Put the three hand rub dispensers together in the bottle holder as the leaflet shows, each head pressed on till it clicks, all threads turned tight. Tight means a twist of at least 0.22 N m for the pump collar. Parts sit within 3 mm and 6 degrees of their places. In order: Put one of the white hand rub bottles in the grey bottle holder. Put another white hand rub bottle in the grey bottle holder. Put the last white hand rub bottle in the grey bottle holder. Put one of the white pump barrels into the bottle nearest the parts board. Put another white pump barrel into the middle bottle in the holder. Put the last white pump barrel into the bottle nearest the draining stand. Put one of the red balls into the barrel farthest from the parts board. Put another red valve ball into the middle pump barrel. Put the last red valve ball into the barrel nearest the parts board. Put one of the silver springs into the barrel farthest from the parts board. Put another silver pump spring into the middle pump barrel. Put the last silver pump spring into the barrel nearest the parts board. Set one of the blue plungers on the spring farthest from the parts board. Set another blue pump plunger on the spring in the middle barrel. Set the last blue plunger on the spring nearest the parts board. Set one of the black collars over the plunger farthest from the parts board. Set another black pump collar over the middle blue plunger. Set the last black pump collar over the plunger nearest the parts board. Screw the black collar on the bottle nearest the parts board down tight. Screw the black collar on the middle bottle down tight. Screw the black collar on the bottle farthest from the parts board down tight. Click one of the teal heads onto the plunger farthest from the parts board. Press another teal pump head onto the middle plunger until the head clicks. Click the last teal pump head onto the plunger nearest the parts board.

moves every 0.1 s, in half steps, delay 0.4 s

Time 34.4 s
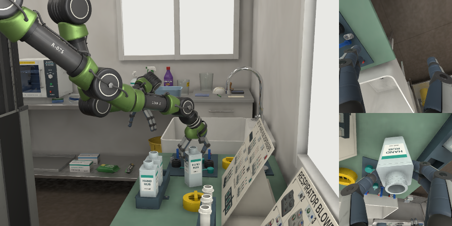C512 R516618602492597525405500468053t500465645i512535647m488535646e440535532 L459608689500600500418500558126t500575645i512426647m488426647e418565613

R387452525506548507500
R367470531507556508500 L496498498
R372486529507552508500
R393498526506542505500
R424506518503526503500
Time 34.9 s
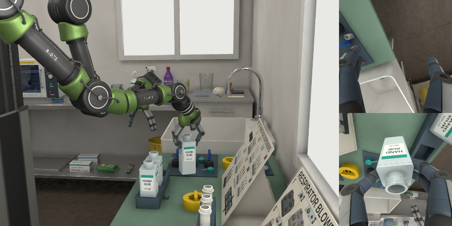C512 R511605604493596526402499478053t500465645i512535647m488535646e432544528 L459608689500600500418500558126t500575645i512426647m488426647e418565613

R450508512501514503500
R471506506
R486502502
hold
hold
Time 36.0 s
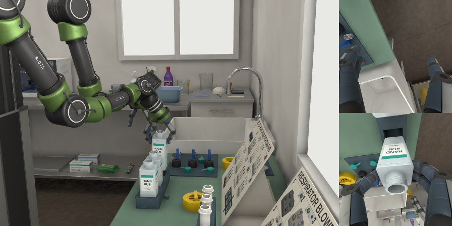C512 R483603611499595532401494515053t500465645i512535647m488535646e414554526 L459608689500600500418500558126t500575645i512426647m488426647e418565613

R496512489
R496510494
R498510495
R501506494
R502504492
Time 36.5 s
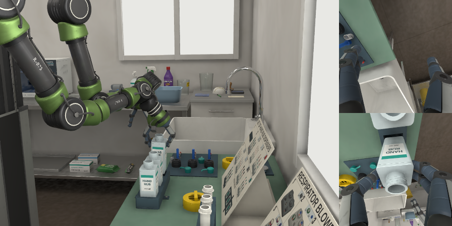C512 R482606608498594533401494514053t500465645i512535647m488535646e413556524 L459608689500600500418500558126t500575645i512426647m488426647e418565613

R499502497496500498500
R495502502494500495500
R490506508492500494500
R489510510490500493500
R489518510492500494500
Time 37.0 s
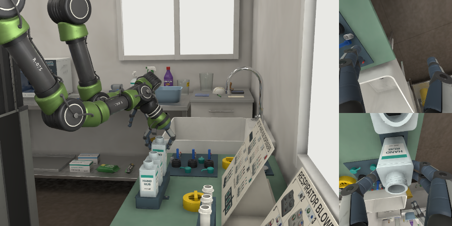C512 R482608607498594533401493514053t500465645i512535647m488535646e412556523 L459608689500600500418500558126t500575645i512426647m488426647e418565613

R492522507494500495500
R494528504
R496528500
R496524498
R496516498
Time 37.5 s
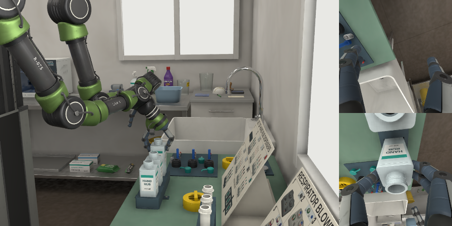C512 R481611609502596527401498514053t500465645i512535647m488535646e412555525 L459608689500600500418500558126t500575645i512426647m488426647e418565613

R498508499
hold
R499500497
hold
hold
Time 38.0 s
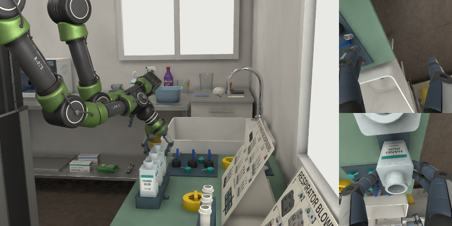C512 R481616609503597526401499514053t500465645i512535647m488535646e412554527 L459608689500600500418500558126t500575645i512426647m488426647e418565613

Rt500510499i500491499m500491499
Rt500503500i500497500m500497500
Rt500499500i500501500m500501500
Rt500498500i500502500m500502500
Rt500497500i500503500m500503500
Rt500496500i500504500m500504500
Rt500492500i500507500m500507500
hold
Ri500504500m500504500
hold
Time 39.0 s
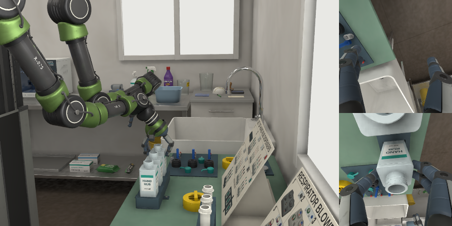C512 R481617609503597526401499514058t500462646i512538647m488538647e412554527 L459608689500600500418500558126t500575645i512426647m488426647e418565613

R496496498
R496480498
R496462498
R498440499
R499430497
R501430489
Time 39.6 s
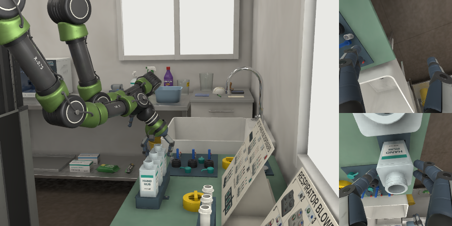C512 R481617609503597526401499514071t500455646i512544647m488544647e412554527 L459608689500600500418500558126t500575645i512426647m488426647e418565613

R506438477
R516452446497502501500
R528464414495504502500
R540474384490504502500
R546482365490504502500
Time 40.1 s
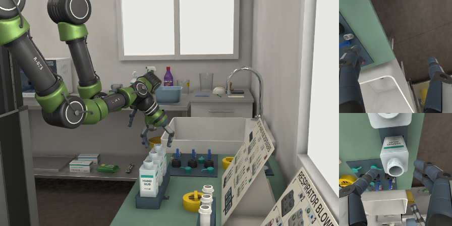C512 R481607609503597526401499514071t500455646i512544647m488544647e412555526 L459608689500600500418500558126t500575645i512426647m488426647e418565613

R550488353488504501500
R550492352488504501500
R551494350488506503500
R550496352488506503500
R551498350488506503500
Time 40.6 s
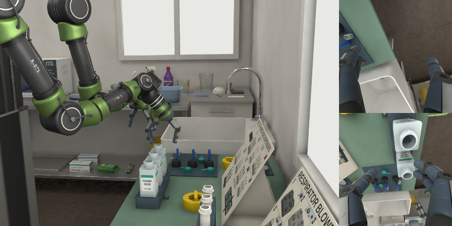C512 R488598590502598522401499516072t500455646i512544647m488544647e412558518 L459608689500600500418500558126t500575645i512426647m488426647e418565613

R551500350488504503500
R551502350488504503500
R550502352488506503500
R550506352488506501500
R550506352490506502500
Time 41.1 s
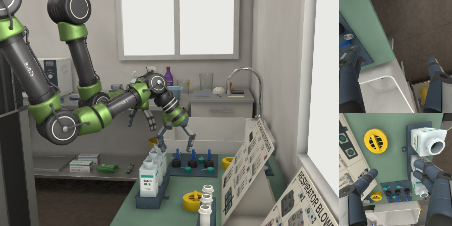C512 R498597561501599514402498520072t500455646i512544647m488544647e412561506 L459608689500600500418500558126t500575645i512426647m488426647e418565613

R549508355490504502500
R547508363490504502500
R540508384
R531506409
R518506438
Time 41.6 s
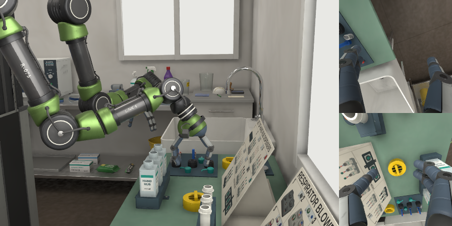C512 R511598525499600505403497524072t500455646i512544647m488544647e415562498 L459608689500600500418500558126t500575645i512426647m488426647e418565613

R509502460498500499500
R505500480
hold
hold
hold
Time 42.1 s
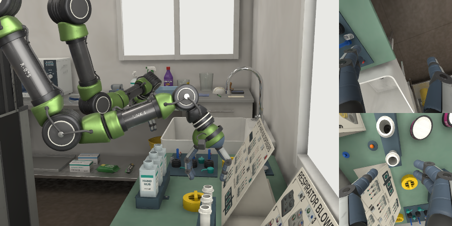C512 R520600502497600501403497526072t500455646i512544647m488544647e420561492 L459608689500600500418500558126t500575645i512426647m488426647e418565613

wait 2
R496506500t500508500i500492500m500492500
R496514500t500512500i500488500m500488500
R496520500t500512500i500488500m500488500
R496522500t500511500i500489500m500489500
R496522498t500504499i500497499m500497499
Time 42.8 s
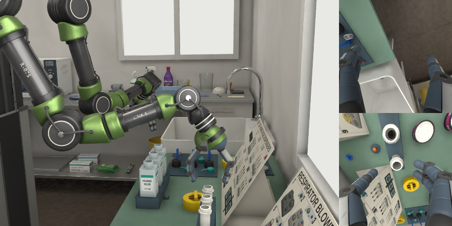C512 R521600499497600501403497526072t500455646i512544647m488544647e421560492 L459608689500600500418500558126t500575645i512426647m488426647e418565613

R496522498t500503500i500497500m500497500
R496522498t500503499i500497499m500497499
R496522498t500508498i500493499m500494499
R496522498t500502500i500499500m500499500
R498520499t500506499i500496499m500496499
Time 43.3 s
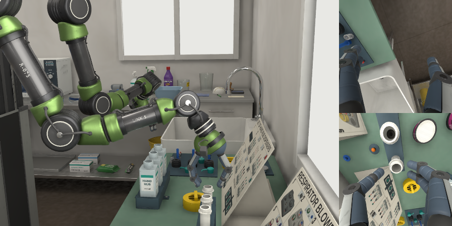C512 R520603500498600501403497526045t500468646i512531647m488531647e420561492 L459608689500600500418500558126t500575645i512426647m488426647e418565613

R498518499t500498501i500501501m500501501
R498516499t500498501
hold
hold
hold
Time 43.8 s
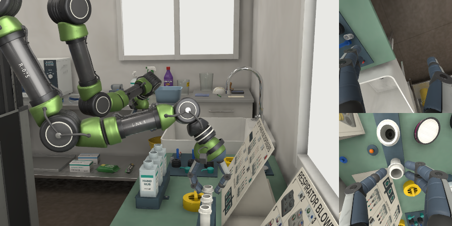C512 R520609500497600501403497526035t500474644i512526646m488527646e419561492 L459608689500600500418500558126t500575645i512426647m488426647e418565613

Rt500504500i500496500m500496500
Rt500505500i500495500m500495500
Rt500505500i500495500m500495500
Rt500505500i500495500m500495500
Rt500505500i500495500m500495500
Rt500505500i500495500m500495500
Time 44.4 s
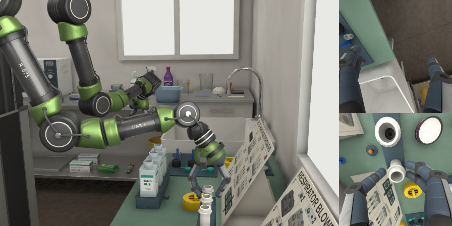C512 R520611500497600501403497526037t500473645i512526647m488527647e419561492 L459608689500600500418500558126t500575645i512426647m488426647e418565613

Rt500505500i500495500m500495500
Rt500505500i500494500m500495500
Rt500499500i500500499m500495500
Rt500503499i500497499m500498499
Rt500507497i500495498m500496498
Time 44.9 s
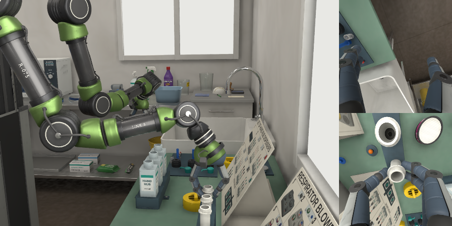C512 R520611500497600501403497526022t500480645i512519647m488519647e419561492 L459608689500600500418500558126t500575645i512426647m488426647e418565613

Rm500498498
R497496497t500506498i500496499m500497499
R497480497
R496458498m500496499
R498430499t500504499i500495499
